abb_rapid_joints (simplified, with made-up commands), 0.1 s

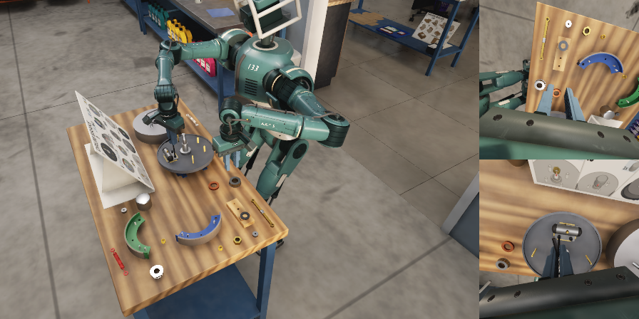R joints 100 0 -97 70 -78 86 -132, 480 62 140, 0 0 -100, 37 -93 -1, 4. L joints 124 75 -109 112 104 -99 127, 383 359 207, -1 -1 -100, 100 0 -1, 22. Torso joints 386. Base. Camera 767 1065 947, -38 -64 -67, -87 50 1
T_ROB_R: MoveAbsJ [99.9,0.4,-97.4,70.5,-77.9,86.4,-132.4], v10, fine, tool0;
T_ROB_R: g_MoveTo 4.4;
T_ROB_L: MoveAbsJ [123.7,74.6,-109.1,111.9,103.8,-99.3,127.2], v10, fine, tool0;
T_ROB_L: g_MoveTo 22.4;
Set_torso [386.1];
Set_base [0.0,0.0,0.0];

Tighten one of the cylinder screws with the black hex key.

T_ROB_R: MoveAbsJ [100.3,0.5,-97.0,70.5,-77.5,86.9,-132.4], v20, fine, tool0;
T_ROB_R: g_MoveTo 0.3;
T_ROB_L: MoveAbsJ [123.8,74.6,-109.1,111.9,103.9,-99.3,127.3], v10, fine, tool0;
Set_base [-0.2,0.0,0.0];
